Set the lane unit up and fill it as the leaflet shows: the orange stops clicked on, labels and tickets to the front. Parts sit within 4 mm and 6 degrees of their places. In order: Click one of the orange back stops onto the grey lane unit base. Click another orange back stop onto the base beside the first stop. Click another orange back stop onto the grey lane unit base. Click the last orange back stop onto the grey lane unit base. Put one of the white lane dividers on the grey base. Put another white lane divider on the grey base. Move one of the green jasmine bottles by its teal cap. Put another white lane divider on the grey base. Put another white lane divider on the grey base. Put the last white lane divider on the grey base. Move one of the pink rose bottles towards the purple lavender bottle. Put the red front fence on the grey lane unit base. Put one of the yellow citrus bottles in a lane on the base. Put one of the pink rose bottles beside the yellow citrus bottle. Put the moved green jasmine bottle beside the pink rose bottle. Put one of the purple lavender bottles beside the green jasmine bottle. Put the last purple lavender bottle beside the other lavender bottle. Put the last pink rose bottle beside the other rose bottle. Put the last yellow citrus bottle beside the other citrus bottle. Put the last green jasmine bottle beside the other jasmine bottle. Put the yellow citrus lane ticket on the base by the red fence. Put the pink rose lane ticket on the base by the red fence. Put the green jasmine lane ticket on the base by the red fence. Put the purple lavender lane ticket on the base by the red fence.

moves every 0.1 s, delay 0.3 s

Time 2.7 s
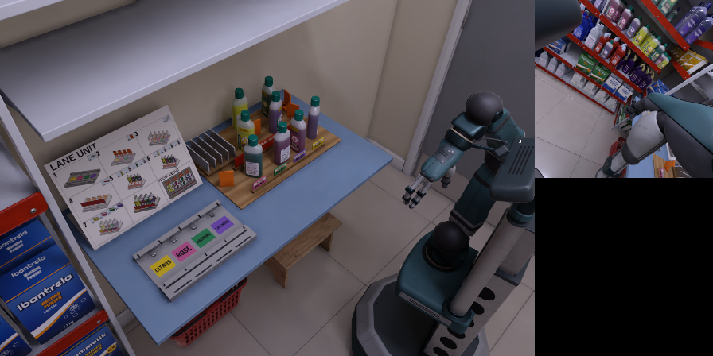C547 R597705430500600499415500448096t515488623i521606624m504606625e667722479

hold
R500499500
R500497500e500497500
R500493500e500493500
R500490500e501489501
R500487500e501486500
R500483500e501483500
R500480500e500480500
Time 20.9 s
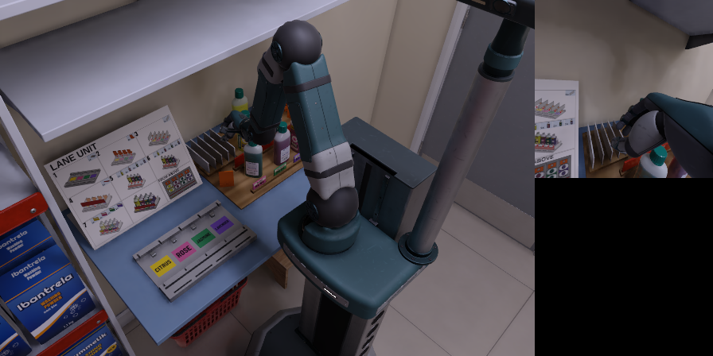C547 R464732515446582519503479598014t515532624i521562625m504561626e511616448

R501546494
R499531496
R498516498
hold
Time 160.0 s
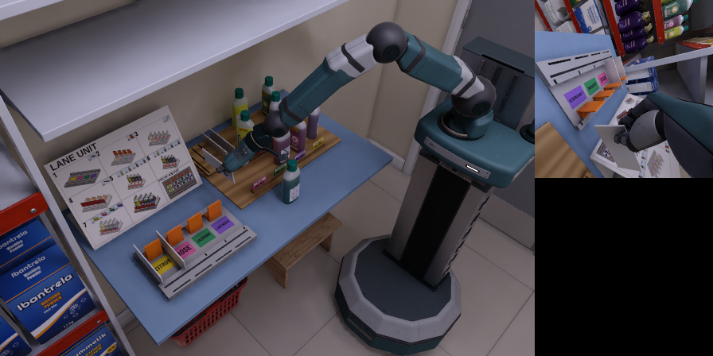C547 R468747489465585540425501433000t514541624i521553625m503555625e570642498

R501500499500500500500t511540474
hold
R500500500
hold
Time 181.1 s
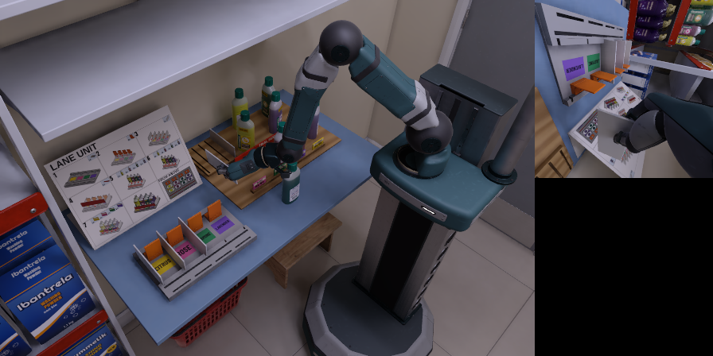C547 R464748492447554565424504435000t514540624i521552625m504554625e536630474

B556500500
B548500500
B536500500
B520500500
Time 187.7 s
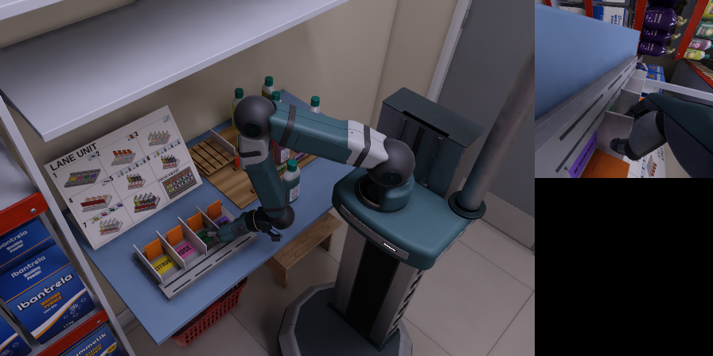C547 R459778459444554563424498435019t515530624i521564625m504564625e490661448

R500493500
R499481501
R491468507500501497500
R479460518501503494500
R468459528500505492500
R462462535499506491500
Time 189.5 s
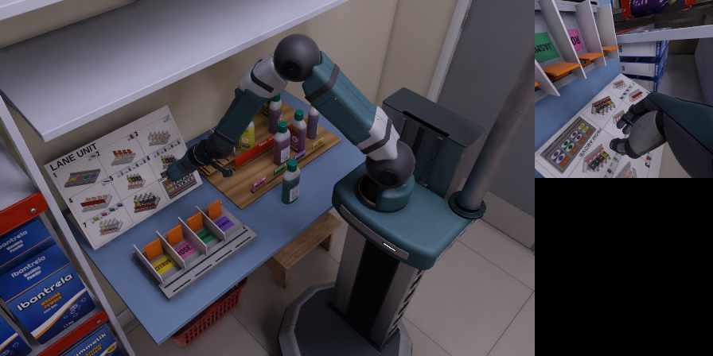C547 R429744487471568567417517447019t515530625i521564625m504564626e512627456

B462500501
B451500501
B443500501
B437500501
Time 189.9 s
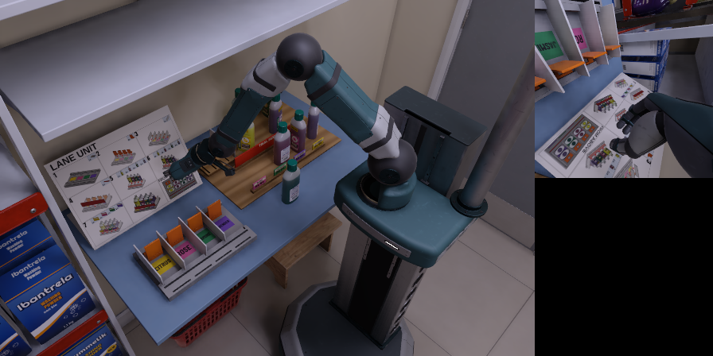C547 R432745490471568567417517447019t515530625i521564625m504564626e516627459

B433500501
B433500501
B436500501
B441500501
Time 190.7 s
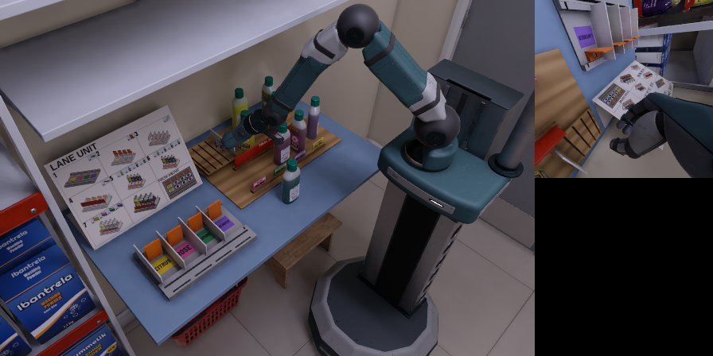C547 R468744523471568567417517446019t515530625i521564625m504564626e551627492

hold
hold
hold
hold
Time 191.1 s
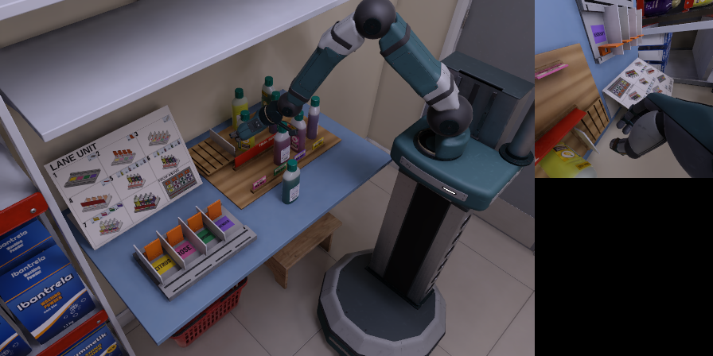C547 R478744532470568567417517446019t515530625i521564625m504564626e561627501

hold
hold
R499500501
R494499508500501498500
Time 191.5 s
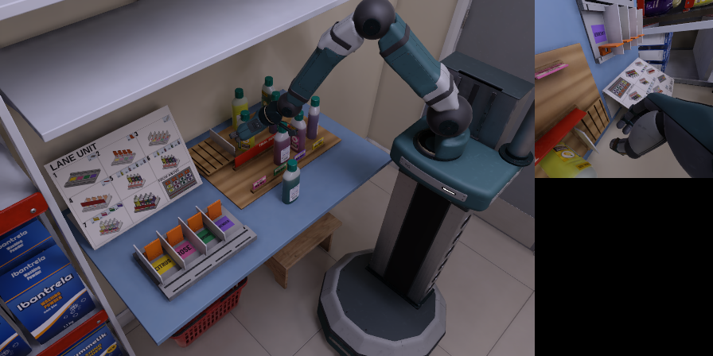C547 R477744532470568567417517446019t515530625i521564625m504564626e561627501

R489501515500501497500
R483518520499502494500
R480536523498502492500
R482546523499502493500
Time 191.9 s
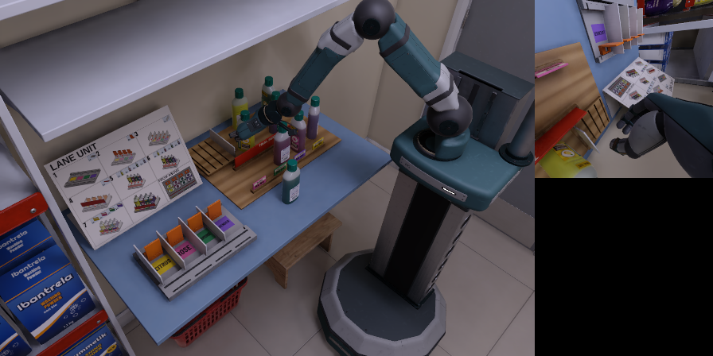C547 R476744533471568567417518447019t515530625i521564625m504564626e560627502

R486545520499502496500
R491536514
R494525508500501500500
R497512503
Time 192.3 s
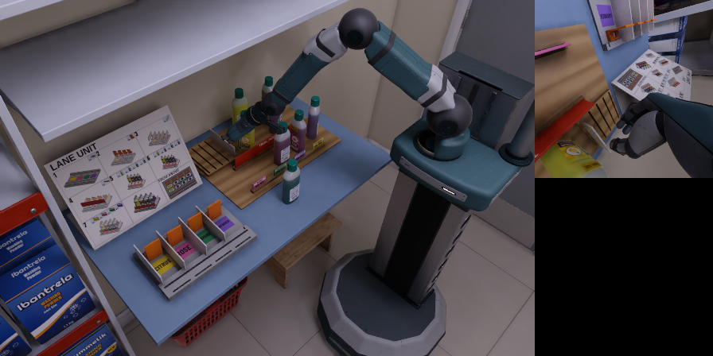C547 R469757542480572567418525449019t515530625i521564625m504564626e552639507

hold
hold
hold
hold
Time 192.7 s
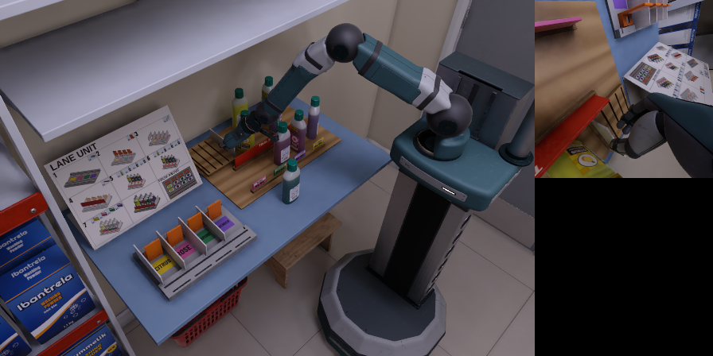C547 R467768547482572567417526450019t515530625i521564625m504564626e547649510

hold
hold
R498510503t500506500i500496501m500494500
R496519506500501500500i500496501
R494524508t500506500i500495500m500494500
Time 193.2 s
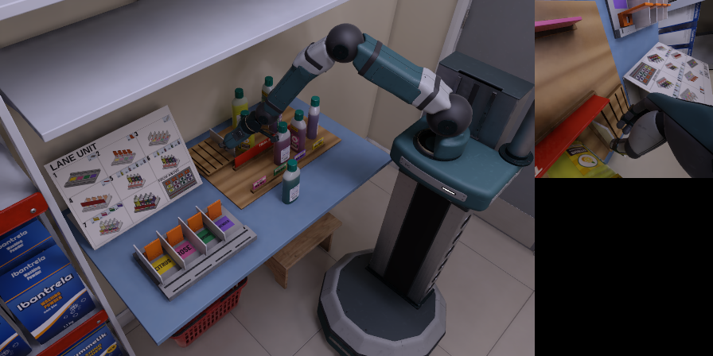C547 R467768546482572567417526450019t515530625i521564625m504564626e547649510

R494521507t500506499i500492499m500494499
R497513504t500506500m500494500
Ri500494500m500494500
Rt500499500i500496500m500501500
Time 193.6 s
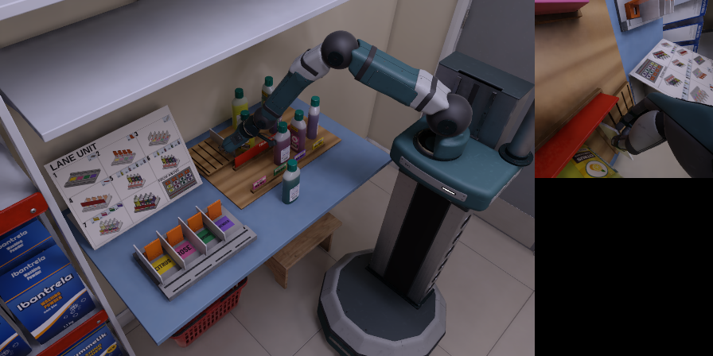C547 R465775549483572567417526451008t515536625i521559626m504558626e545655512

Rt502517493i499490496m500495497
R500501500t504534483i498480490m501490494
Rt507544473i498473483m501485491
Rt506541474
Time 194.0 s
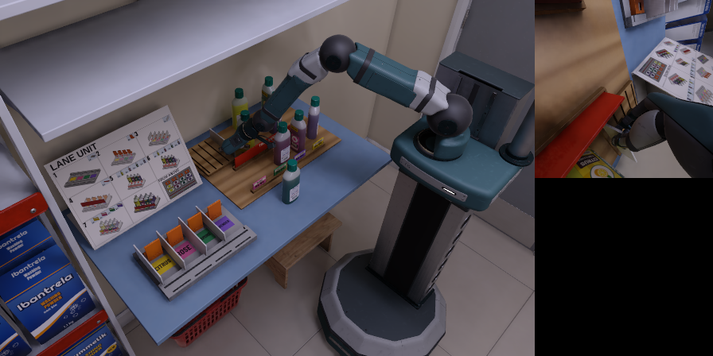C547 R464777549483572567417526451003t515536625i521554626m504555626e544658512

Rt506541474m500484491
Rt507541475i498474485
hold
R502496503
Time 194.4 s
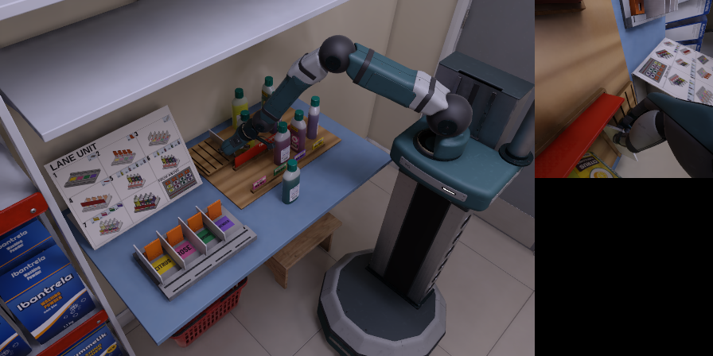C547 R464777549482572567417526451000t515540624i521553625m505555625e544658512

R502492503
R502488503
R503485503
R502479503
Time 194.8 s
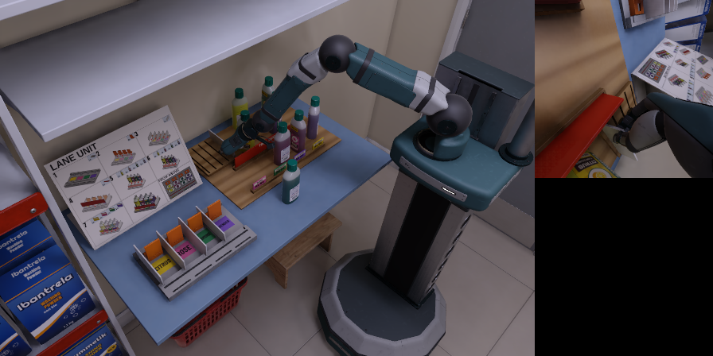C547 R464777549482572567417525451000t515540624i521553625m508554625e544658512

R502473500m497483490
R504470486500499502500
R509471470501497505500
R511474456500495507500t508539476i498473484m501484491
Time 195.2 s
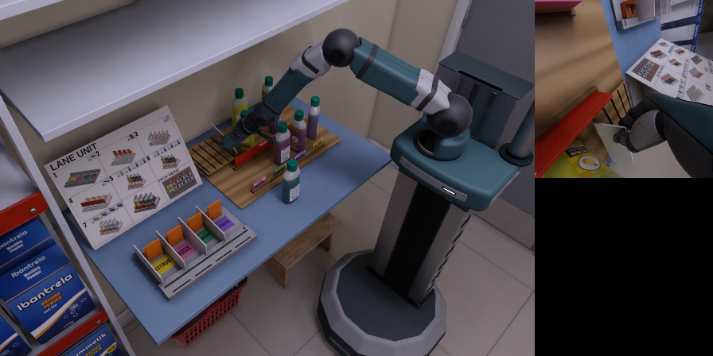C547 R464770549483572567417525451000t515541623i521553625m508554625e546653512

R511477448499495507500
R509481444497495506500
R508485443495496505500
R508489442494496504500i498472484m499483490
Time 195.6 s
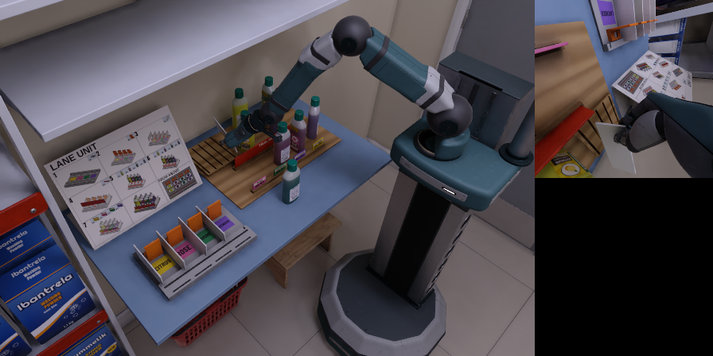C547 R467758535474571566418519447000t515541623i521553625m505554625e550641506

R507491441493496503500
R507494440493496503500
R507497439492495503500t508539476m502485491
R508500440493495502500
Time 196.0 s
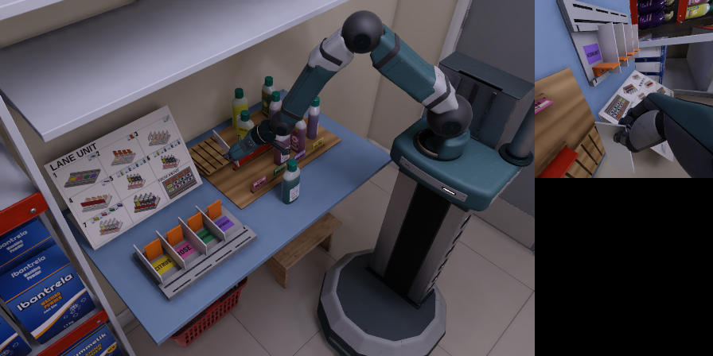C547 R471752512465573559420510441000t515541623i521553625m504554625e554633495

R509502441493494502500
R510505443494494502500
R510507448495494502500
R508508461496495501500i498471483m499484490
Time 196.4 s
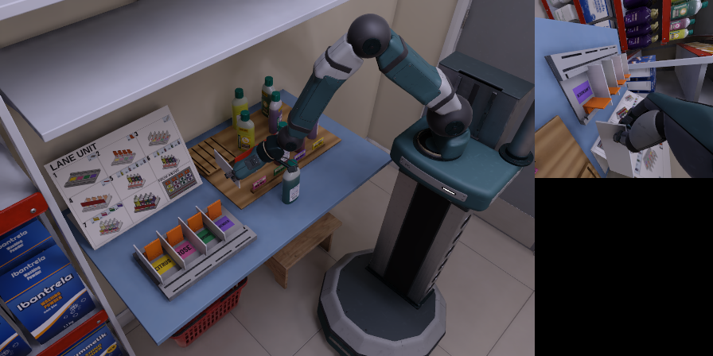C547 R474751487459577548424500435000t516542623i521554625m505554625e555630485

R505508475497497501500
R502505488
R501502495
hold
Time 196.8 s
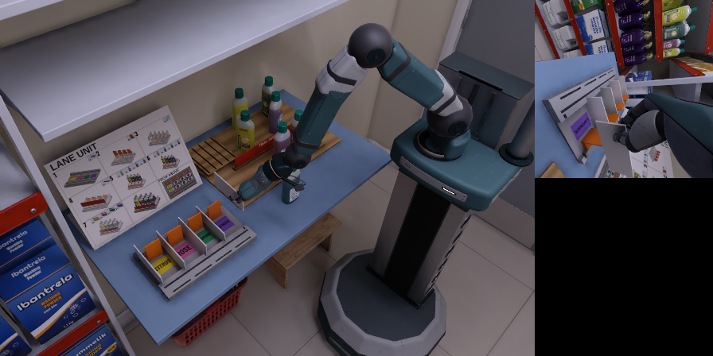C547 R477754469453579540430494429000t516542623i521554625m506554625e555631476

hold
hold
hold
hold
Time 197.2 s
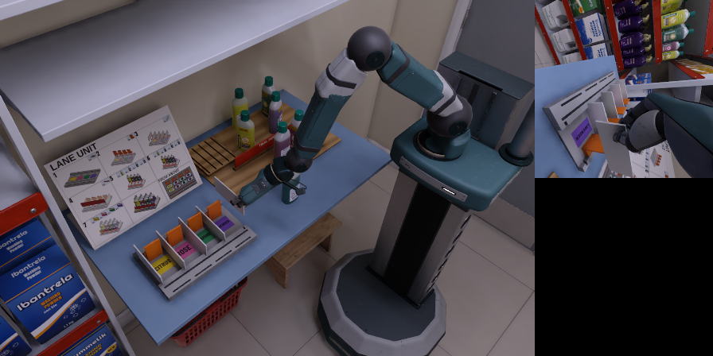C547 R477755467453579539430493429000t516542623i521554625m506554625e554632474

R502502505502500499500
R503508508503500497500
R501523504502499497500
R497537498
R497536495501499500500
R499526497501499500500
R501512499
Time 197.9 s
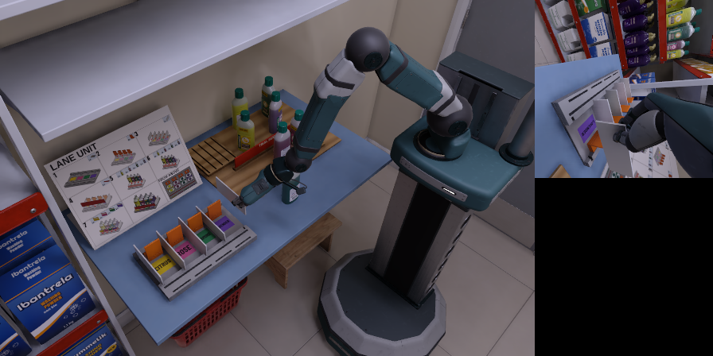C547 R478759469455580540430497428000t516542623i521554625m506554625e552634475

hold
Rt506538477m499483490
hold
R500500500
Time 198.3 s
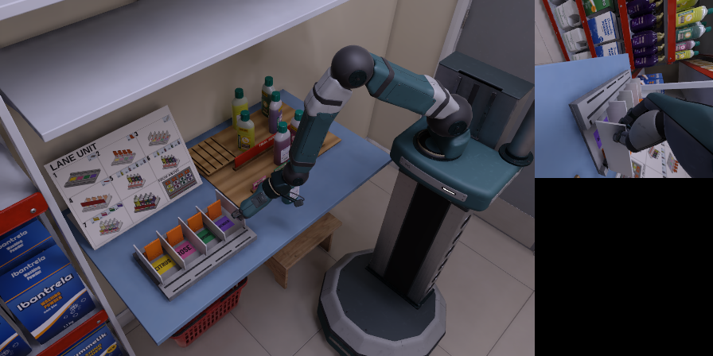C547 R477771467455579540431498427000t516542623i521554625m506554625e546644473

Rm501485491
hold
hold
R500501499501499499500m503486492
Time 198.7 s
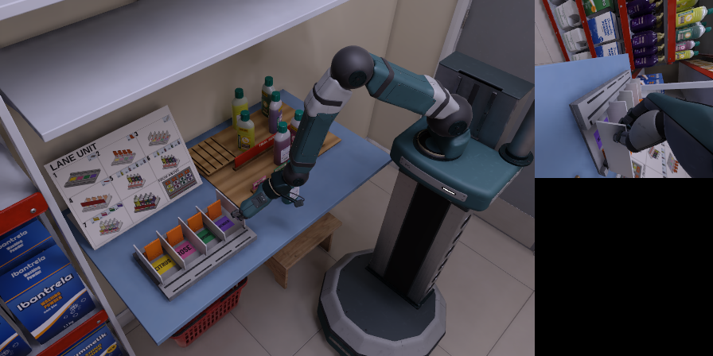C547 R477771467455579540431498427000t516541623i521554625m504553625e546644473

R499503499502499498500
R499504499501499498500
R500504500m504488493
R500503500
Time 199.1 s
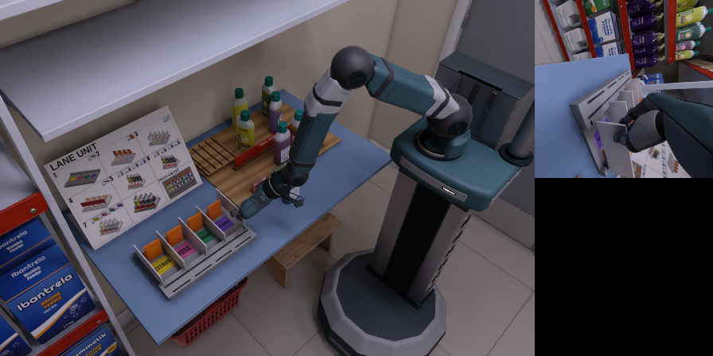C547 R477771467455579541432498427000t515541623i521554625m502553625e546644473

R500503500
Rm502485491
R500501500
hold
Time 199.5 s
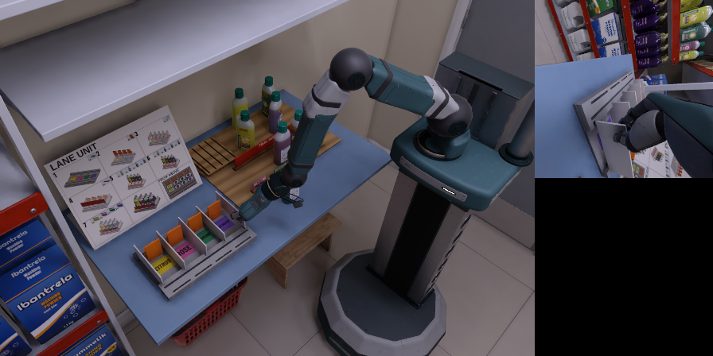C547 R477773467456580541432500426000t516542623i521554625m503553625e546645473

Rt506538477m503486492
hold
hold
R499501501502499499500t505537478m499483490
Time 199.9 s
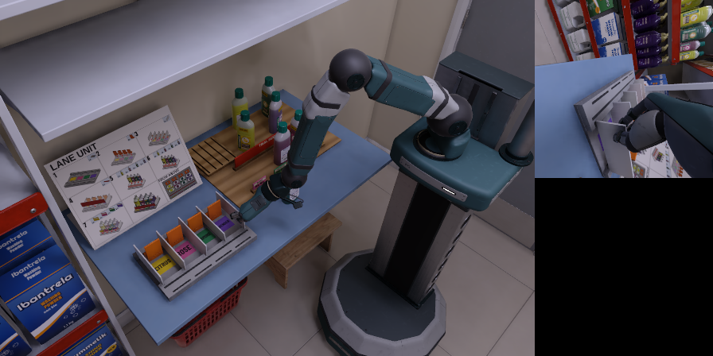C547 R477773467456580541432500426000t516541623i521554625m501553625e545645473

R498502502503498499500
R498502502502499499500
Rm500485491
R501502501
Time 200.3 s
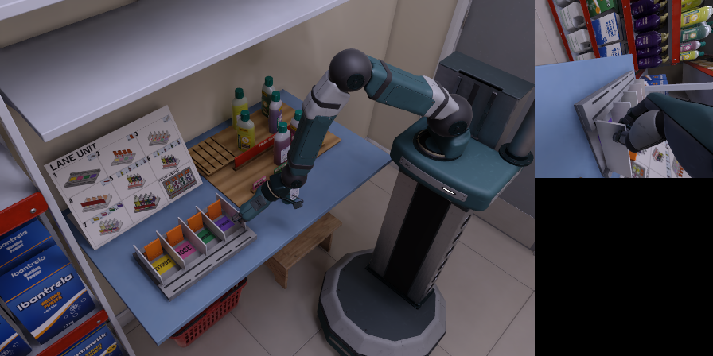C547 R477774467456580541433501426000t517541623i521554625m507553625e545645473

R501503501
R501505500
R501506500
R501506500
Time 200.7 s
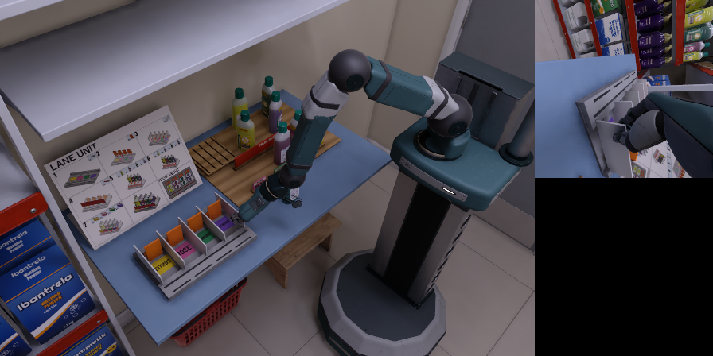C547 R476774468456579542433503425000t516541623i521554625m505553625e545646473

R501505500
hold
hold
R500501500
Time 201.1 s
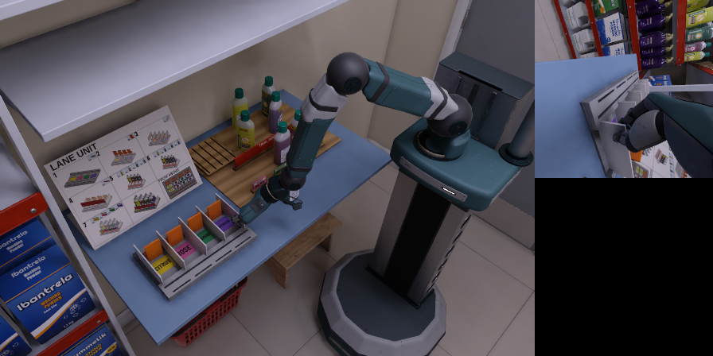C547 R477777468456579542433503425000t516541623i521554625m505553625e544648473

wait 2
Rt502520491i499484493m500492496
Rt501500500i500499500m500499500
Rt500498500i500502500m500502500
Rt500496500i499504500m500504500
Rt499492500i500509499m500510500
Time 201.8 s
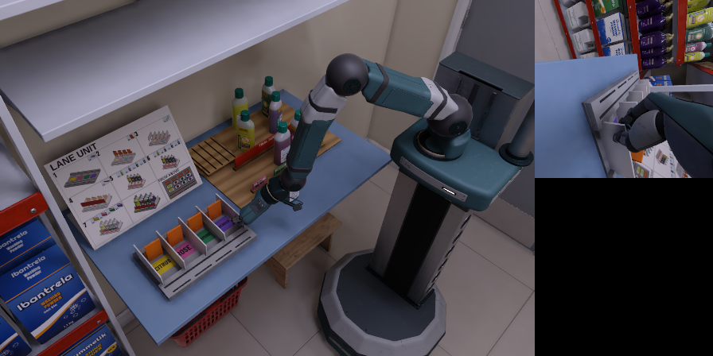C547 R477777467456579542433503425000t516541624i522554626m505553625e544648473

Rt499490500i500509499m500510500
Rt499493501i500506500m500506501
Ri500502500m500502500
hold
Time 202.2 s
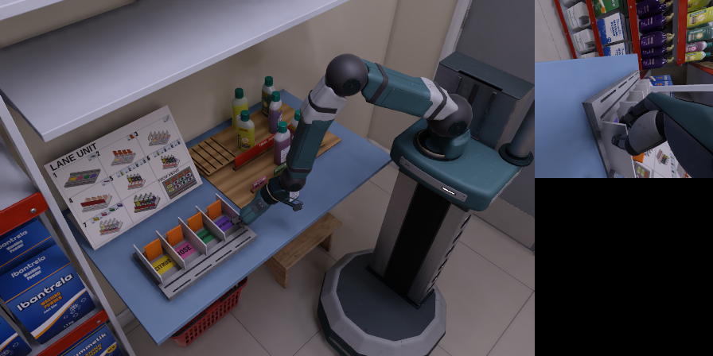C547 R477778468456579542433503425010t516535624i521560625m505560625e544649473

Ri500499500
hold
hold
R500492500
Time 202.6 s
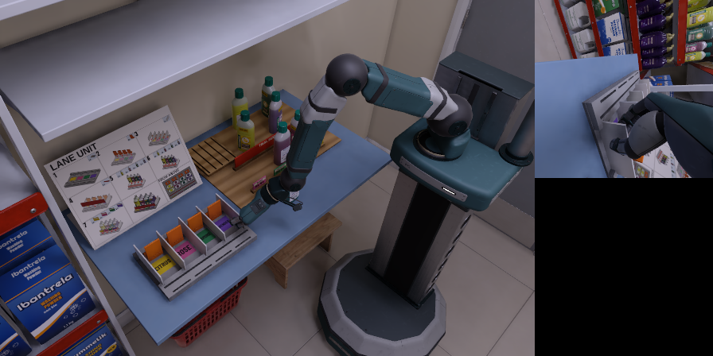C547 R477777468456579542433503425020t515529625i521564625m505564625e544649473

R500478500
R501475500
R501486500
hold
R499500500
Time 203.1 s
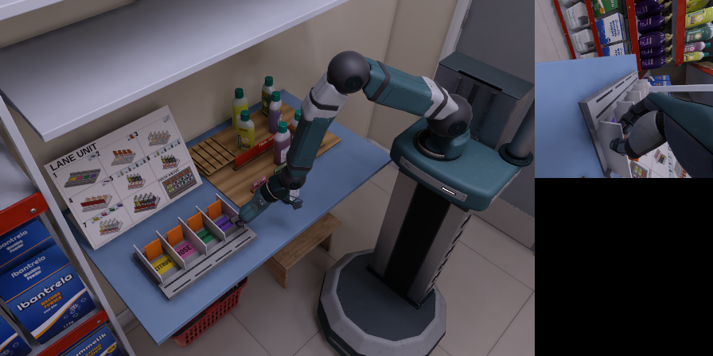C547 R477774467456579542433503425019t515529625i521564625m505564625e545645473

hold
R503495505t500489499i500512500m500512500
R507488514502501501500t500486499i500514500m500514500
R513481527503502503500t500488500
